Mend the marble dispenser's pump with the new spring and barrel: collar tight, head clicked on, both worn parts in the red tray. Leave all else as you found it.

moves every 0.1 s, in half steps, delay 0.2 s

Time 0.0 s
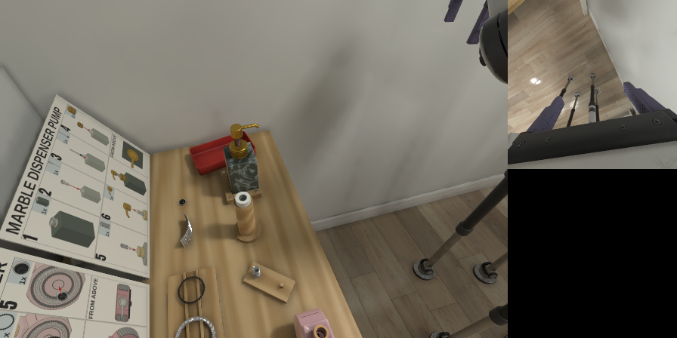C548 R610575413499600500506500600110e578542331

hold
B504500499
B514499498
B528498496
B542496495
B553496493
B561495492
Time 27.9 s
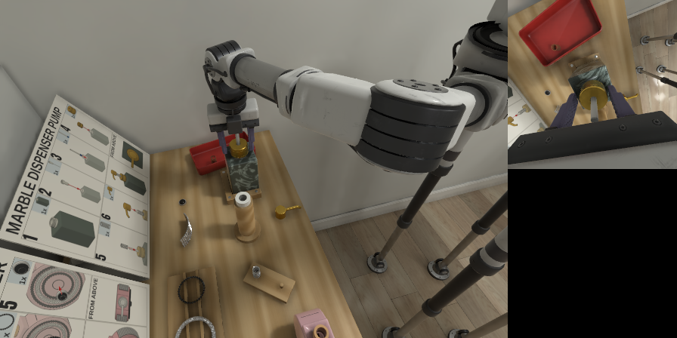C548 R480625378500600500599500511056e535554307

R500500500500610500500
R501502498500614500500
R500500500500614500500
R500500500500614500500
R500500500501614498500
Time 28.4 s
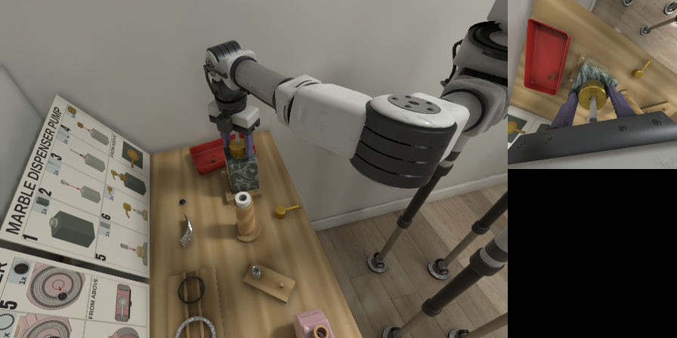C548 R480625378500600500577500437056e534558306

R500500500501614498500
R500500500503614500500e497528495
R500500500502614501500
R500502500500612500500
R500500500500614500500
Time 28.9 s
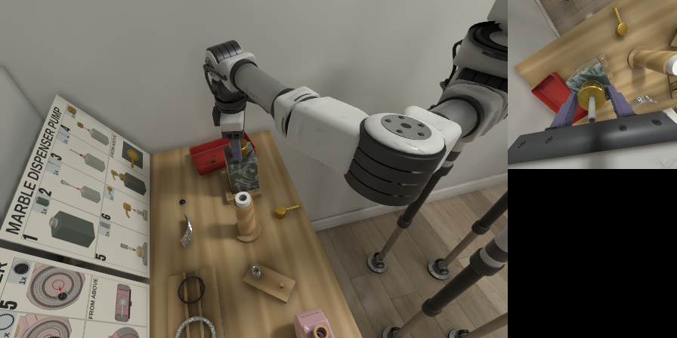C548 R480625378500600500488500401056e533564305

R500500500500614500500
R500500500501614498500
R502500501501614498500
R500500500501614498500
R500500500502614501500
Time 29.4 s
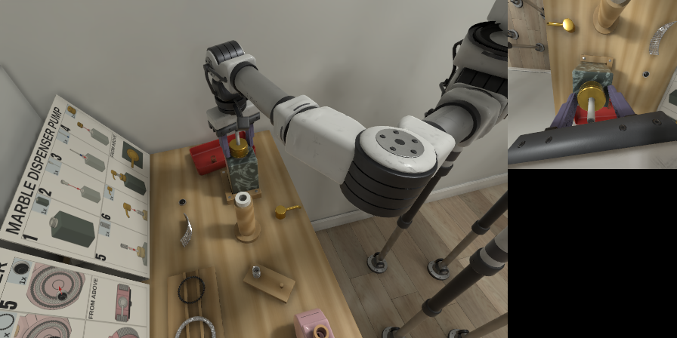C548 R480625378500600500410500457056e533569304

R500500500502610501500
R500500500500588500500e497516500
R500500500500562500500
R500500500500534500500
R500500500
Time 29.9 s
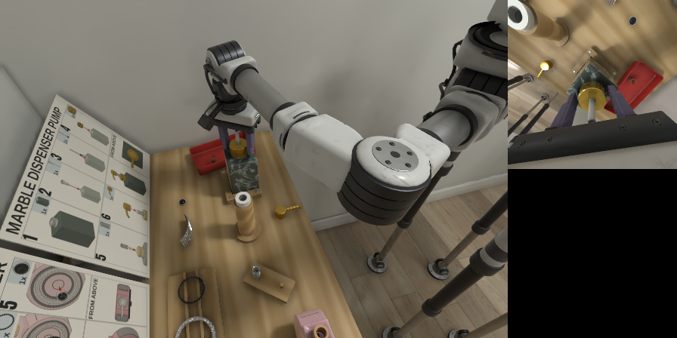C548 R480625378500600500410500543056e532573304

hold
R500502500500500500460
R500500500500500500460
R500500500500500500460
hold
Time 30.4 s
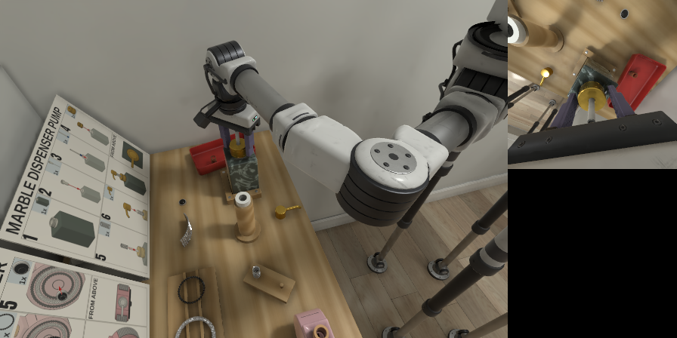C548 R480625378500600500415500553056e532573304

R499500502500500500460
R499500502500500500490
R499500502500492500490
R500500500500454500490
R499500502500414500500
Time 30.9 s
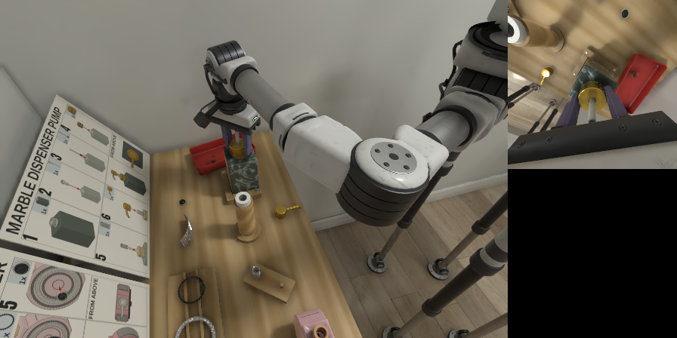C548 R480625378500600500415500552044e532573304

R499500502500390500500
R499500502500386500500
R497500500500386500500
R497500500498386499500
R497500500497386500500e500486503
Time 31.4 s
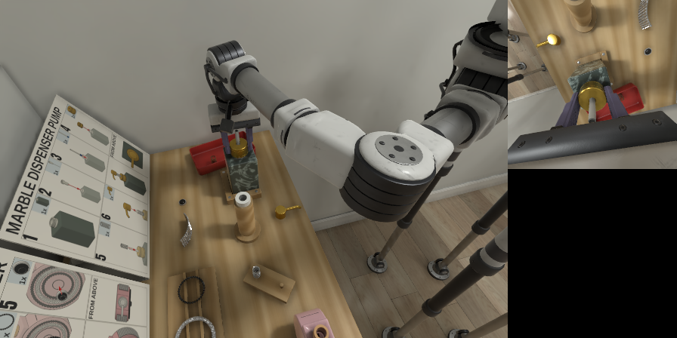C548 R480625378500600501403500476044e533571304

R499500502497384500500
R497500500499384502500
R497500500499386502500
R497500500499386502500
R497500500497386500500
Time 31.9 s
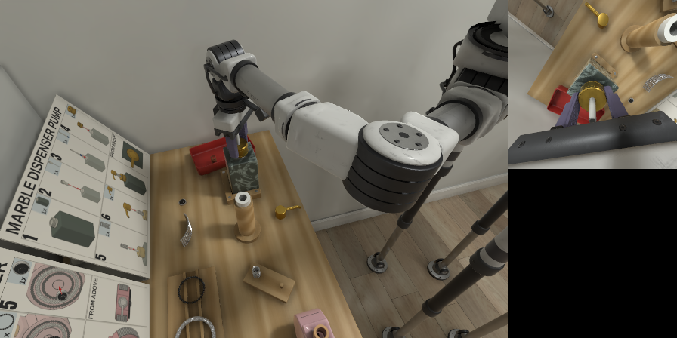C548 R480625378500600500469500405044e533567304

R496500499497384500500
R497500498497384500500
R497500498497386500500
R498500499497386500500e502476507
R498500499497384500500
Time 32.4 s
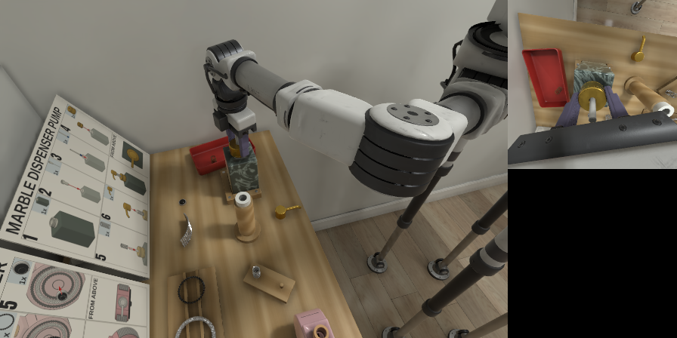C548 R480625378500600501564501423044e534561305

R498500499497388500500
R498500499498410499500
R498500499498436499500
R498500499498466499500
hold
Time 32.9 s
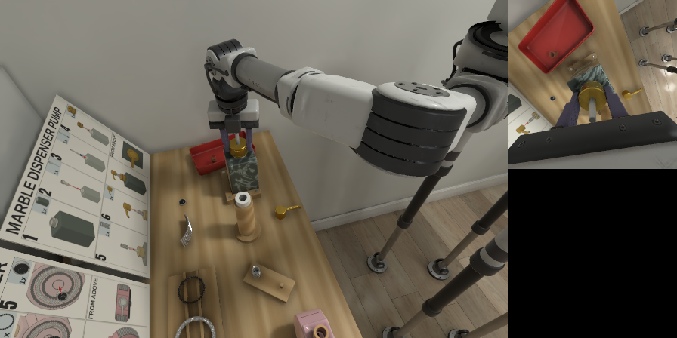C548 R480625379500600501600500501044e535554307

R500500497498498499500
hold
R500500497498500499512
hold
hold
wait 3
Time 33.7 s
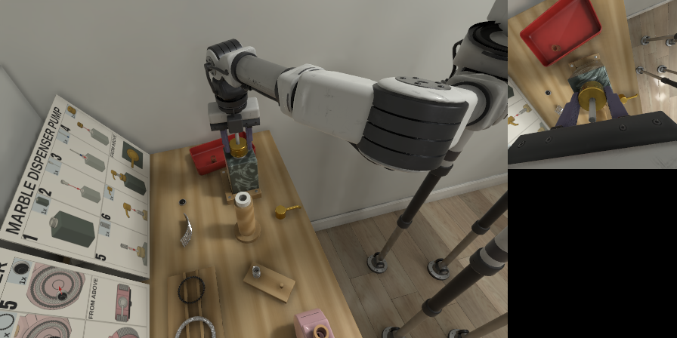C548 R480625379500600500599500511044e535553307

R499500502500508500500
R499500502500544500500
R500500500500586500500
R500500500500608500500
R500500500501614498500e495534491
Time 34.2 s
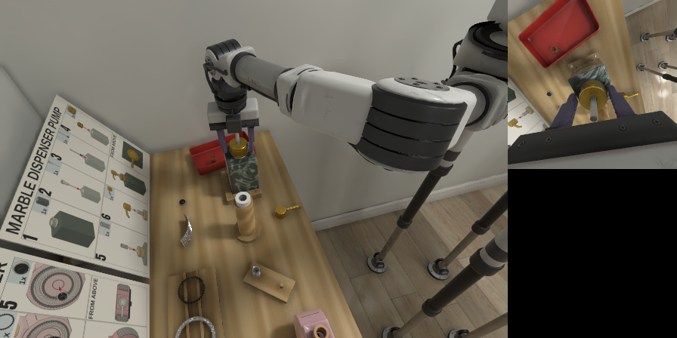C548 R480625378500600500600500500056e535554307

R500500500501614498500
R500502500500614500500
R500500500500614500500
R502500501500614500500
R500500500501614498500
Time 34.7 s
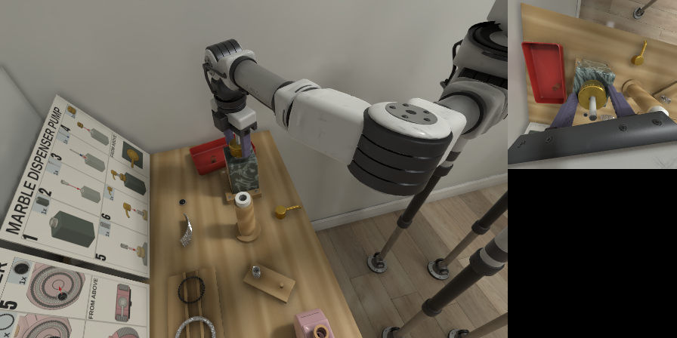C548 R480625378500600500555500417056e534561305

R500500500503614500500
R500500500503614500500
R500500500500614500500
R500502500500614500500
R500500500500614500500
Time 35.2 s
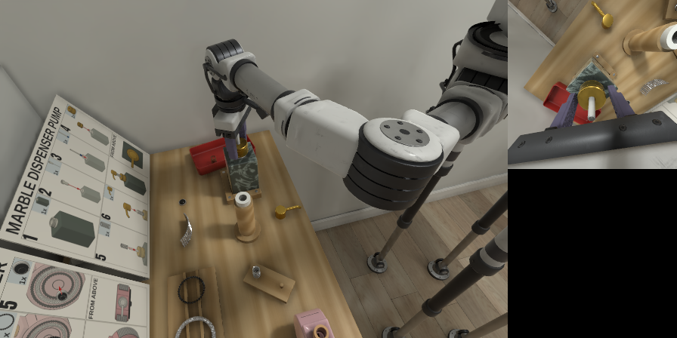C548 R480624378500600500459500409056e533566304

R500500500501614498500e497524498
R502500501501614498500
R500502500500614500500
R500500500502610501500
R500500500501588498500
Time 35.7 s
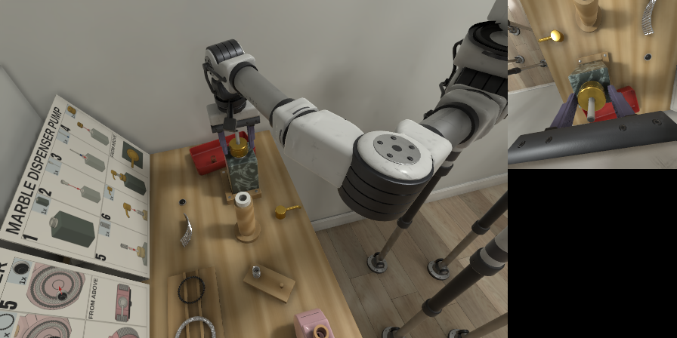C548 R480625378500600500401500486056e532571304

R500500500500562500500
R500500500500534500500
R500500500
hold
R500500500500500500460
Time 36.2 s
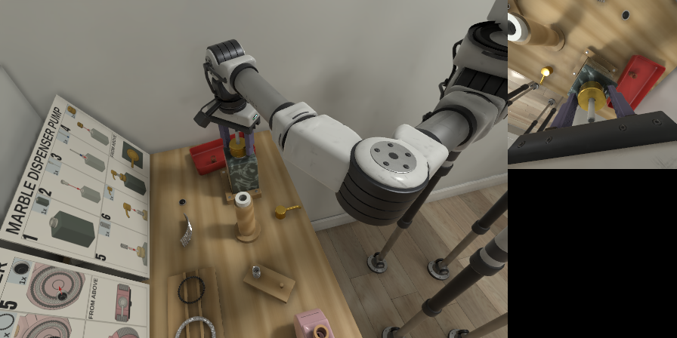C548 R480625378500600500414500552056e532573304

R500500500500500500460
R500500500500500500460
hold
R500500500500498500460
R499500502500498500490
R499500502500492500490
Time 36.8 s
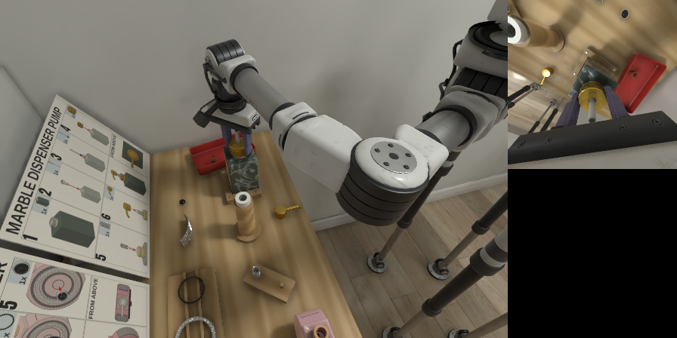C548 R480625378500600500415500553045e532573304

R499500502500456500490
R499500502500414500500
R499500502499390502500
R499500502499386502500
R497500500500386500500e502488501
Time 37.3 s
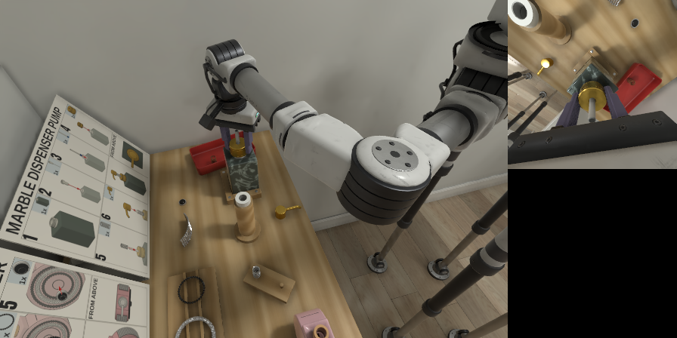C548 R480625378500600500403500525044e532572304

R497500500499386502500
R497500500497384500500
R497500500497384500500
R498500499497384500500
R498500499497384500500
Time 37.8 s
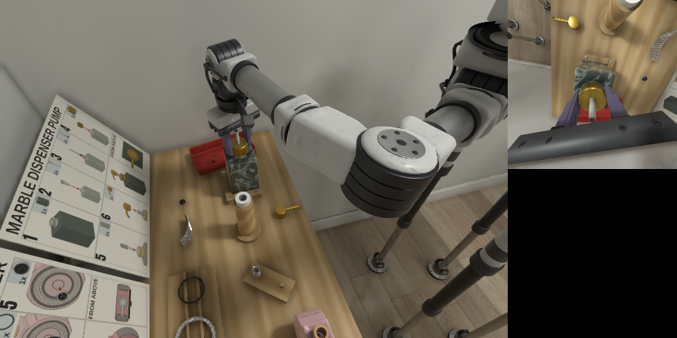C548 R480624378500600501420500440044e533568304

R498500499497384500500e502480504
R498500499497384500500
R498500499497384500500
R498500499497384500500
R498500499497384500500
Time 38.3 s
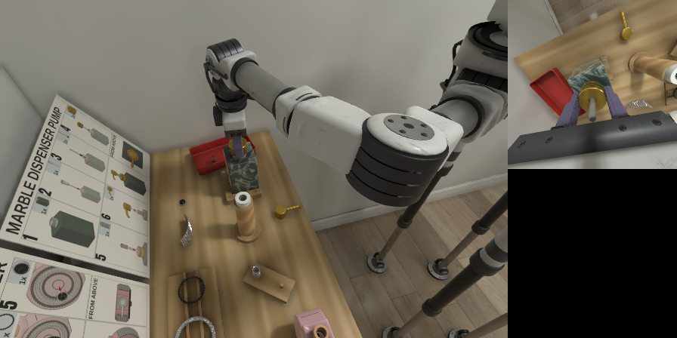C548 R480624378500600501518501402044e534563304

R498500499498386499500
R498500499498386499500e501478508
R498500499497388498500
R500500497498408499500
R498500499498436499500
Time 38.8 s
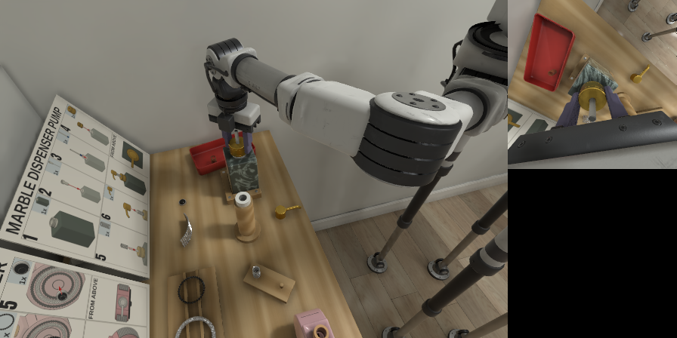C548 R480624379499600501593501462044e535557306

R498496499500466500500
R498494499
hold
hold
hold
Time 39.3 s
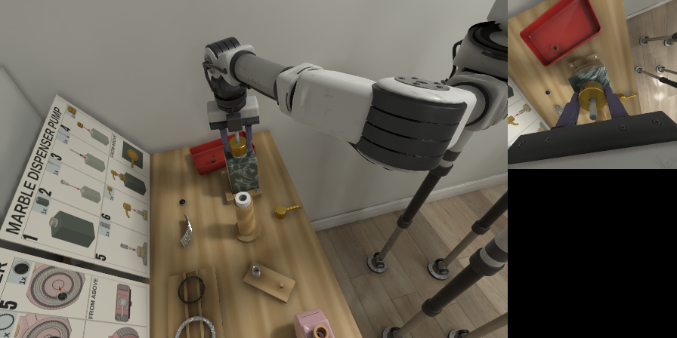C548 R480624378500600500599500512044e535553307

R500474500
R500448500
R500430500e507484501
R500430500e502500497
R500440500e501500498
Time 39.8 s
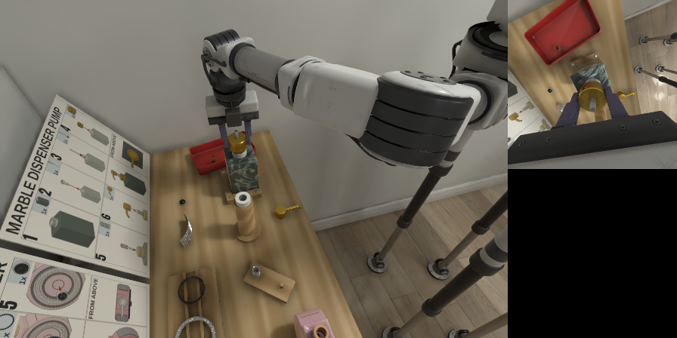C548 R480618378500600500599500511044e536550307

R500454500e502494501
R500472500
hold
hold
hold
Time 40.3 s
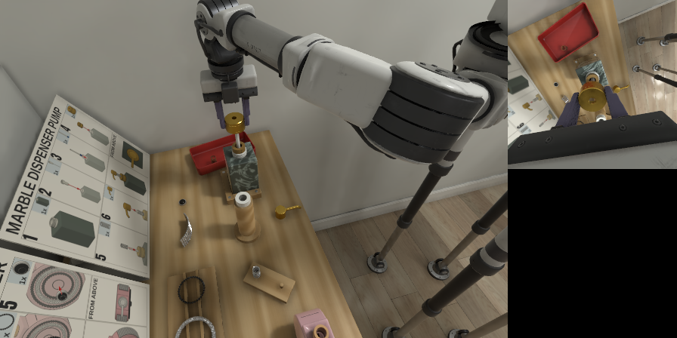C548 R480605378500600500599500511044e537549307

hold
R480486500500506500500
R457478500500512500500
R433504501500516500500
R419546500499518502500
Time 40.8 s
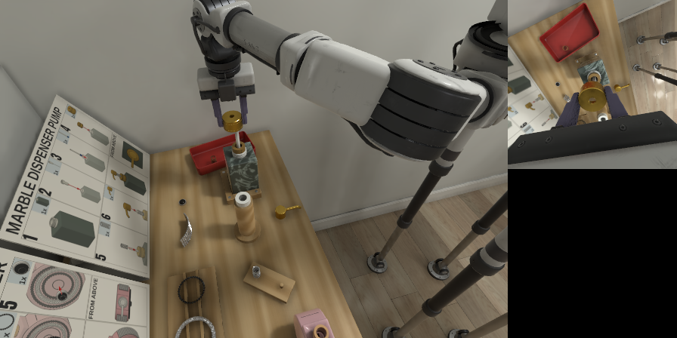C548 R477603378500600500600500508044e536549308

R410568501499520502500
R408570501499520502500
R409570503499520502500
R412574502500520503500
R423584501500520503500
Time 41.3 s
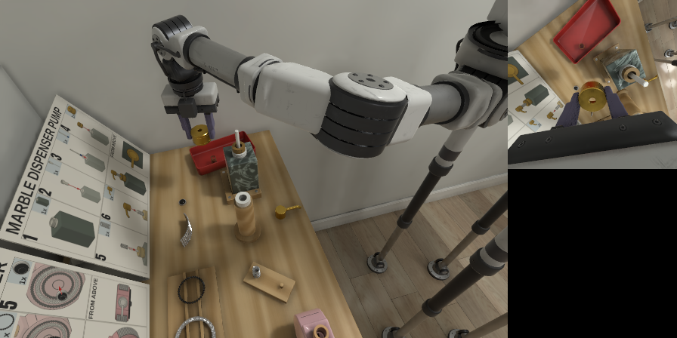C548 R456614379501600500600499492044e525557318

R440594499500520503500
R463606499499520502500
R480610500499518502500
R493610499500516500500
R499598502502510501500
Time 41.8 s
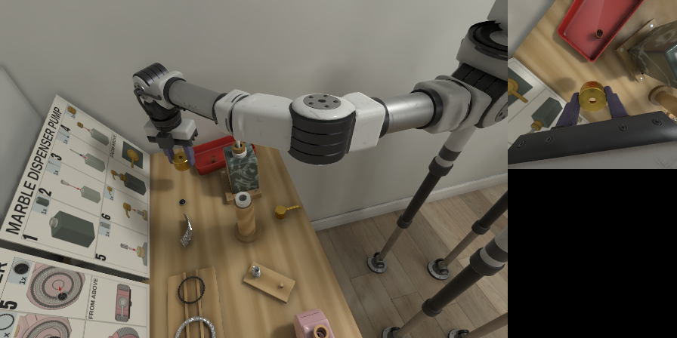C548 R441638379501600499597499475044e516572329

R500574500502506501500
R500548500
R500532500
R502524501
R500514500
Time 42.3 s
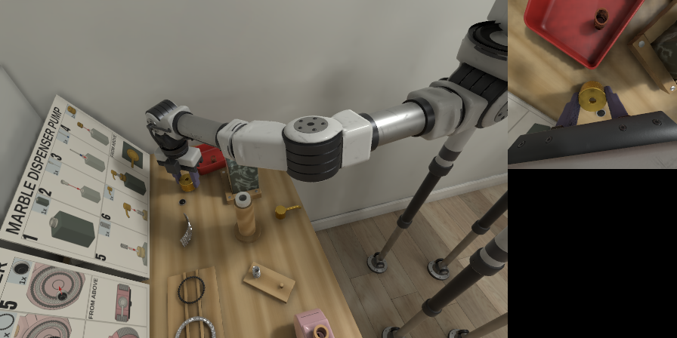C548 R440657379500600500595500468044e515583330

hold
hold
R501506498
R501502498
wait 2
R500502500498500499518
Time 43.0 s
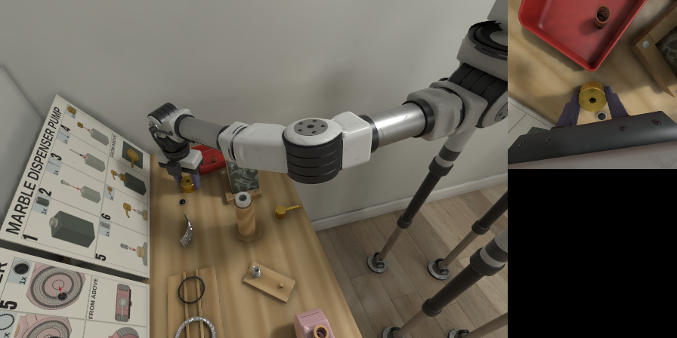C548 R440659379500600500595501468044e515584330

hold
hold
hold
hold
hold
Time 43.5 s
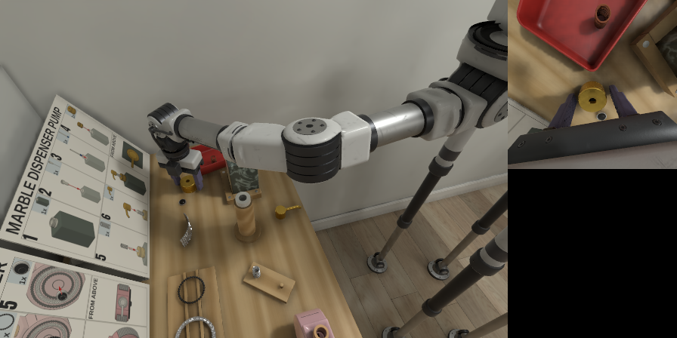C548 R440659379500600500595500468062e515584331

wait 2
R500466500
R500430500
R500402500
R500396500
R500392500
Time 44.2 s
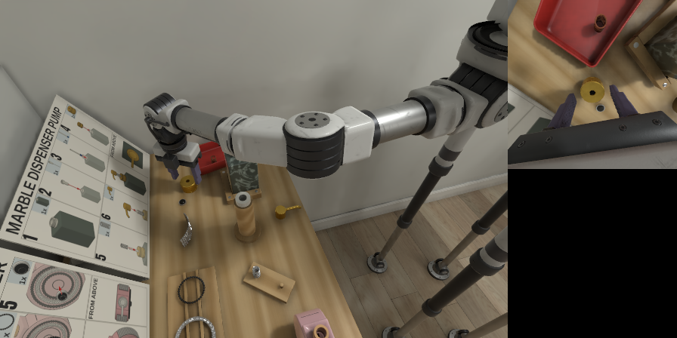C548 R440650379500600500595500468062e515581330

R501390498500500500466
R513392500
R530398501e518456481
R556416500e528458461
R578432498
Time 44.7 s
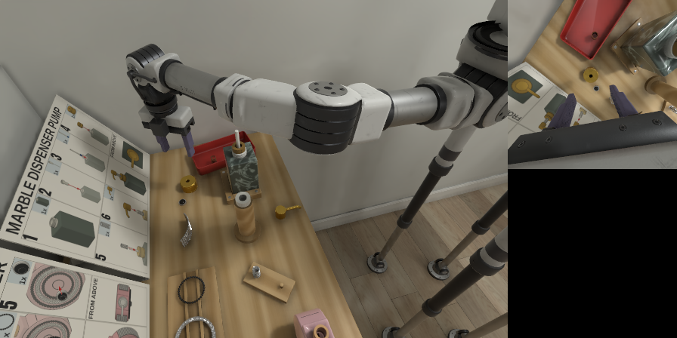C548 R442622379500600500595500468062e517567329

R594446497
R600454499
R601460500
R597464500501500498500
R584484500
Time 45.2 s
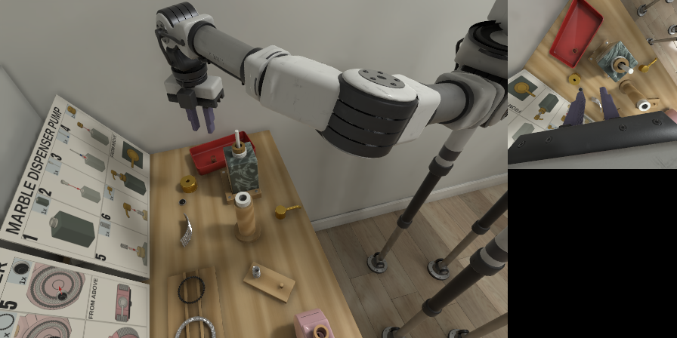C548 R463607379499600499595501468028e527556316

R564506499
R536518500
R513514500
R502508501
hold
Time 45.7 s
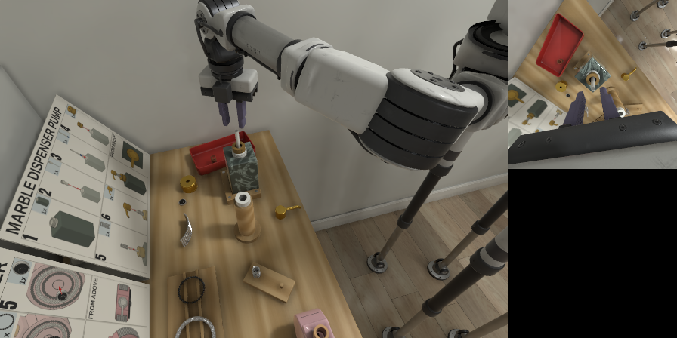C548 R480605378499600499595500468028e536551307

hold
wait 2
R501510498
R503522500
R502532501
R500536500
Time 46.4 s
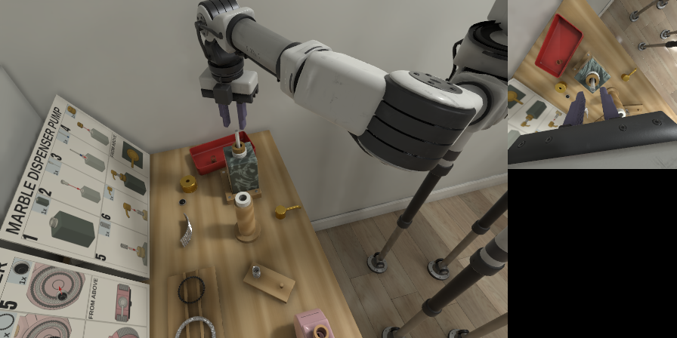C548 R480606378500600500595500468028e536552307

R500532500
R500526500
R500514500
hold
hold
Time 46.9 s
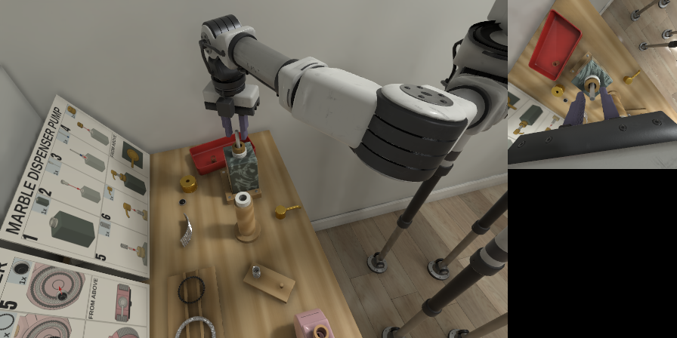C548 R480614378500600500595500468028e535555306

R500500500500498500472
hold
hold
hold
hold
hold
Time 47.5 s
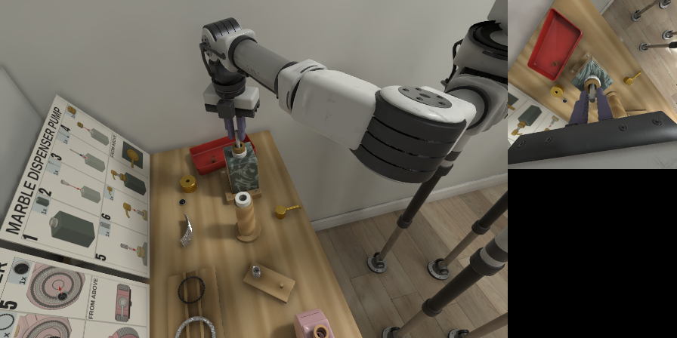C548 R480615378500600500595500469008e535556306

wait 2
R500464500
R501428496
R501410476e522472492
R505424448e533480477
R507462419
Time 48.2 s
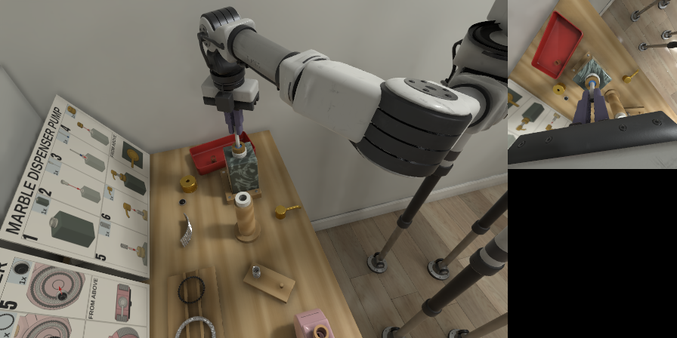C548 R480608378500600500595500469008e536552306

R510498399
R512522390
R512526390
R510524399500500500500
R510520416
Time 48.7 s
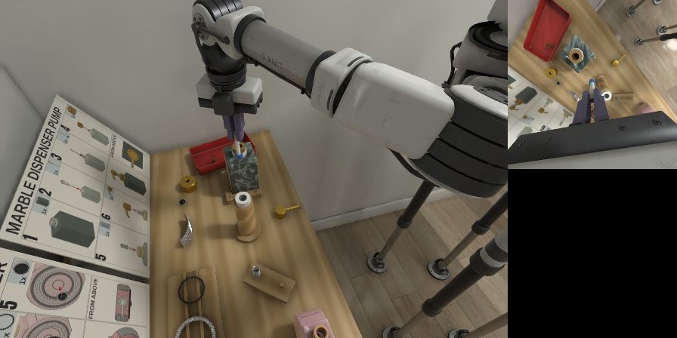C548 R482600358500600500595500469008e548552296

R505514451
R502510481
R500506497
hold
hold
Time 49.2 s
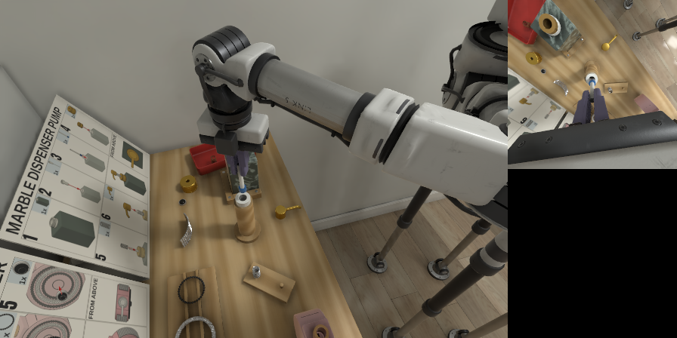C548 R483605341500600500595500469008e557555288

hold
hold
R498512499
R497524498
R496532499
R497534500
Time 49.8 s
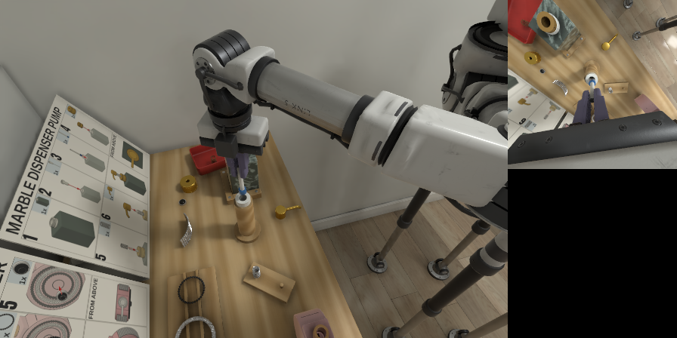C548 R483607340500600500595500469008e557556288

R500540500
R500542500
R500534500
R502524501
R500512500
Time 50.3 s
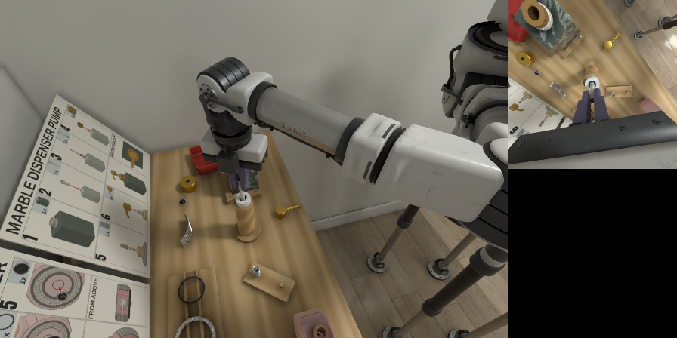C548 R483616340500600500595500469008e556560287

hold
R500500500
hold
R500500500500502500520
hold
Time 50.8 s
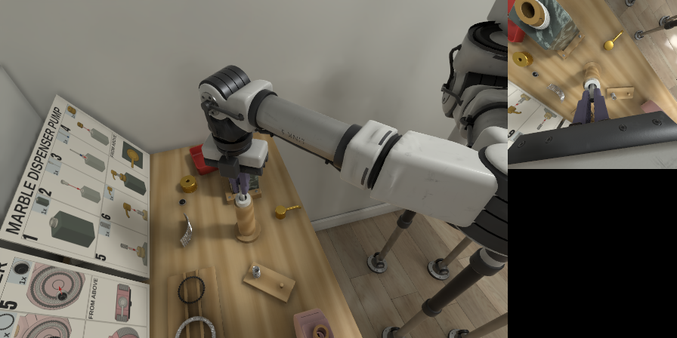C548 R483619340500600500595500469008e556561287

R500500500
hold
hold
hold
hold
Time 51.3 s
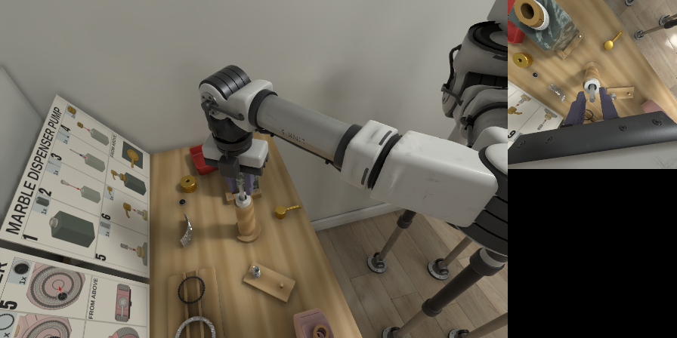C548 R483619340500600500595500468028e556561287

hold
R500472500e502494501
R498448509500502500522
R496454540500512500500
R494480576501522498500
R490498597501530498500
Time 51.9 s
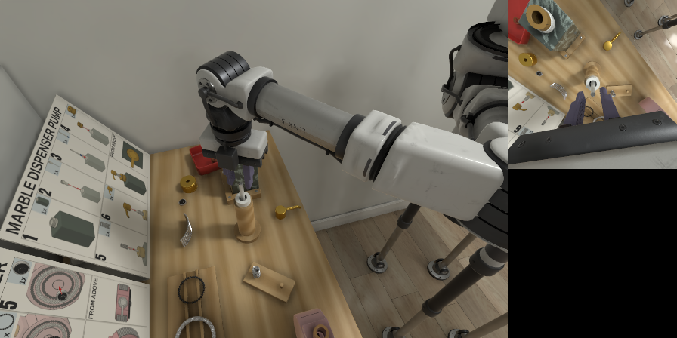C548 R483612342500600500594500467028e556560287

R490502601500532500500
R492502601500534500500
R492502598500534500500
R492504588502530501500
R493506571502522501500
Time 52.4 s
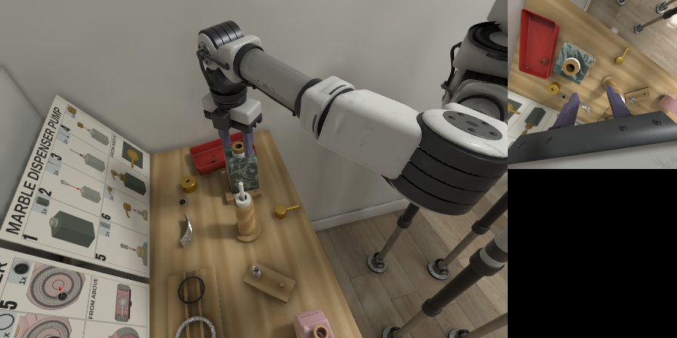C548 R481611366500600500582499443050e543558297

R497508543500512500500
R498508519
hold
hold
hold
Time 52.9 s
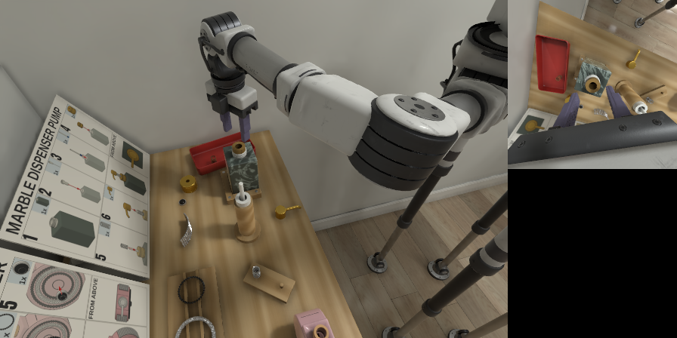C548 R480613379500600500574500432050e534558306

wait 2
R501532498
R501558498e496538489
R501562498e495540491
R498542499502502501500e499520494
R500520500e500510497
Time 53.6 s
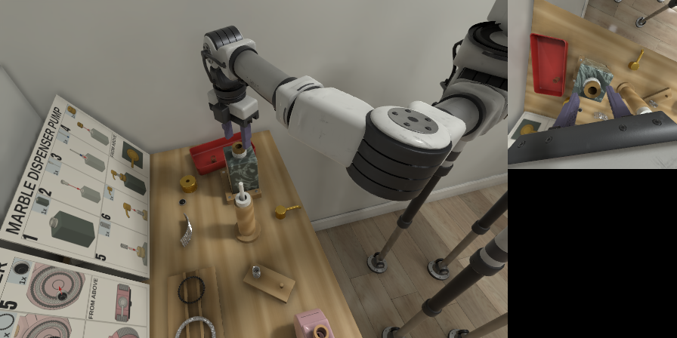C548 R480620378500600500574500432050e534562305

R500506500500500500500e501502498
hold
R500500500500500500460
R500498500500500500460
R500500500500500500460
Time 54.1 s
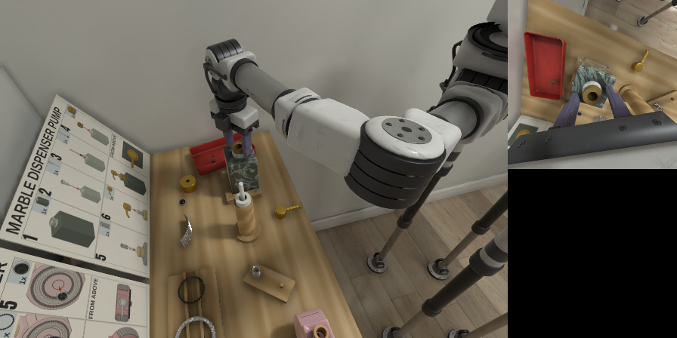C548 R480624378500600500573500432050e533565304

R500500500
hold
R500500500500500500463
hold
hold
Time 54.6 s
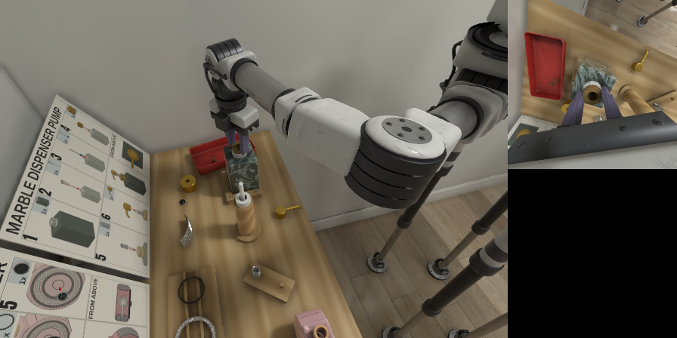C548 R480624378500600500573500432032e533565304

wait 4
R500464500
R500424500
R500394500
R498388499
R498384499
R498388503501502498500
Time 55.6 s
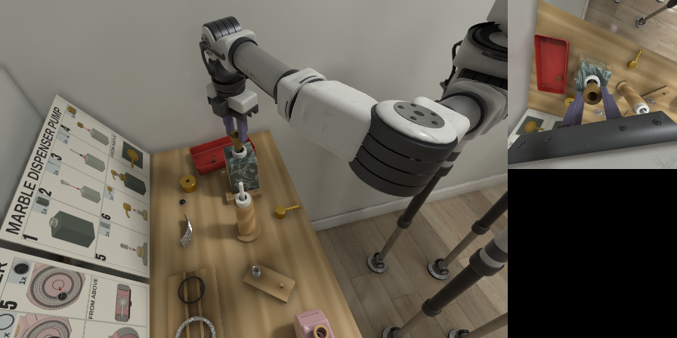C548 R480614378500600500573500432032e535558305

R493412525505510494500
R483448550511520489500
R474506569514524485500
R471556576514526483500e438556553
R472582577514526483500
